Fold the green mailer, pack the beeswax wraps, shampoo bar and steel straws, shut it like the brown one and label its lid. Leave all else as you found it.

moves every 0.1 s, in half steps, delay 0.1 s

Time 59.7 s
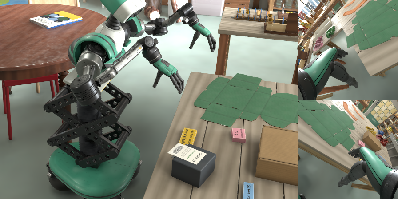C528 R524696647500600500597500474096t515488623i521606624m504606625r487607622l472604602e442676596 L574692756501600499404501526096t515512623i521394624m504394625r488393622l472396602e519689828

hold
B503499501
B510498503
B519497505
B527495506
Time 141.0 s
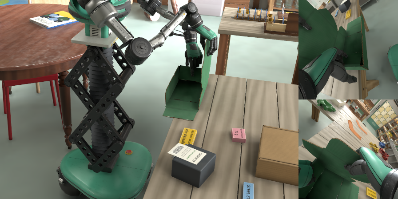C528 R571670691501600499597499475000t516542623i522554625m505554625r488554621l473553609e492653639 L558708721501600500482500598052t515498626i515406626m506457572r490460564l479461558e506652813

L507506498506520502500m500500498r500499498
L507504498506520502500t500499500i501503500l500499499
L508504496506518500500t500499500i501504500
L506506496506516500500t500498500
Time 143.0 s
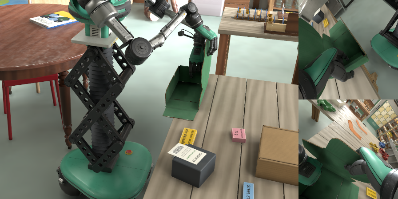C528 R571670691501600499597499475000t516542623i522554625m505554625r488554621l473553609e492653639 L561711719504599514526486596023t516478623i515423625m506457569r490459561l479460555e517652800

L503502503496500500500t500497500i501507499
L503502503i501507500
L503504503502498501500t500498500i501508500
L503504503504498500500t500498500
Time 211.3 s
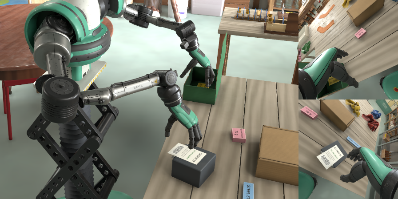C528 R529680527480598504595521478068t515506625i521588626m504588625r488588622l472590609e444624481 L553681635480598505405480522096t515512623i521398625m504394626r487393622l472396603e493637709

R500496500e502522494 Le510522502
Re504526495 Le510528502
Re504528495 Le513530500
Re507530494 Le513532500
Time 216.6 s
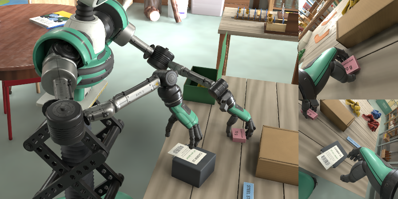C528 R529681527479598504595521478068t515506625i521588626m504588625r488588622l472590609e447640478 L596720592500600500400500510057t515491625i521418625m504418625r488417622l472420609e516670661

Lt500496500i500505500m500505500r500505500l500504500
L498500499t500496500i500505500m500505500r500505500l500504500
Lt500499500i501500500m500501500r500506500
Lt500494500i500501500r500505500
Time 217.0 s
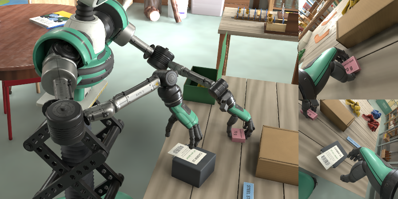C528 R529681527479598504595521478068t515506625i521588626m504588625r488588622l472590609e447640478 L596720592500600500400500510049t515488625i521424625m504423626r488423622l472425609e516670661

Lt500488499i500504499m500501499r500501499
Lt500485498i500506499m500503499r500502499
L500496500
L500488500t500486498i500508499m500505499r500502500l500502500
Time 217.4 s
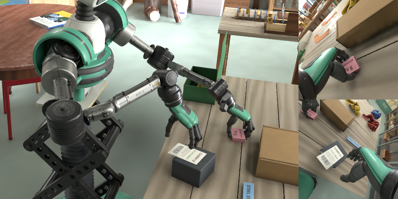C528 R529681527479598504595521478068t515506625i521588626m504588625r488588622l472590609e447640478 L596720592500600500400500510048t515486625i521424625m504423625r487424622l472426609e516670661

L496468505
L485442511501502503500
L466434523500504504500
L445444539501506509500e494492562
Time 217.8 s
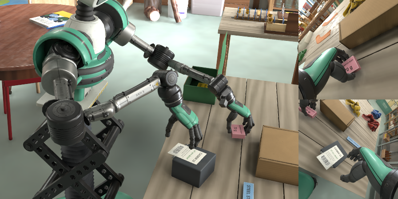C528 R529681527479598504595521478068t515506625i521588626m504588625r488588622l472590609e447640478 L594714593499600500401499510047t516486624i521424625m504424625r487424622l472427609e516669663

L430458551502506511500e486494572
L425460553502506511500e482494570
L425460551502506511500e479492567
L425462551501506513500
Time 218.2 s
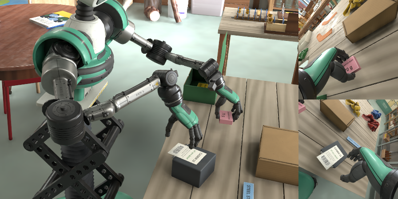C528 R529681527479598504595521478068t515506625i521588626m504588625r488588622l472590609e447639478 L581704602494600501401493514047t516486624i521424625m504424625r487424622l472427609e514667677

L425462551501508513500t498486498r501503499
L425462553501508513500
L425460553504506512500
L425460551504506512500
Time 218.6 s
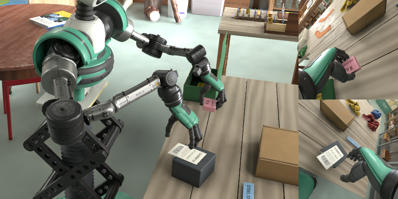C528 R529681527479598504595521478068t515506625i521588626m504588625r488588622l472590609e447639478 L565696613486599502403486519047t515486624i521424625m504424625r488424622l472427609e509665691

L440468540502506511500
L469484520r500502500l501500500
hold
hold
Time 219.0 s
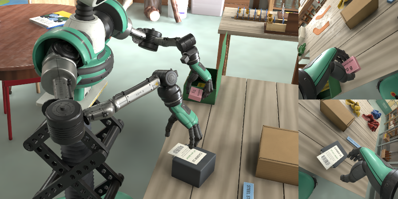C528 R529681527479598504595521478068t515506625i521588626m504588625r488588622l472590609e447639478 L553690621480598505405480522047t515486624i521424625m504424625r488424622l472427609e504662699

hold
hold
R531516475500500496500t500501500i500498500m500497500r500497500l500495501
R566532450498500493500i500499500m500499500r500498500l500498501
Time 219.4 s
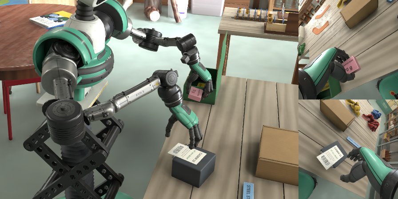C528 R529681527479598504595521478068t515506625i521588626m504588625r488588622l472590609e447639478 L553690621479598505405479522047t514486624i521424625m504424625r488424622l473427609e504662699

R581542438499500491500t500505500i500497500m500499500r500499500
R583542439497502490500t500503500i500496500m500497500r500497500l500498500
R581544438498502489500t500504500i500496500m500495500r500496500
R580542440496500488500t500501500i500499500m500499500r500499500l500499499 Lt500486498l499500500
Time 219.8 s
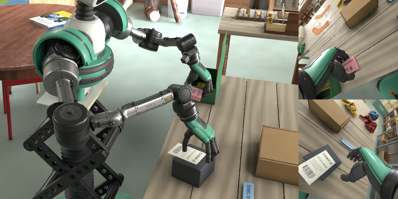C528 R544688516485599504596516478061t515509625i521584626m504586626r488585622l472587610e452643480 L553690621479598505405479522047t514486624i521424625m504424625r488424622l473427609e504662699

R581542438496500488500m500500499
R583542439498500489500t500501500i500499500m500499500r500499500l500499500
R583542439498502489500t500502500i500498500e544516525
R583540439496502488500t500507500i500496500m500497500e551512530
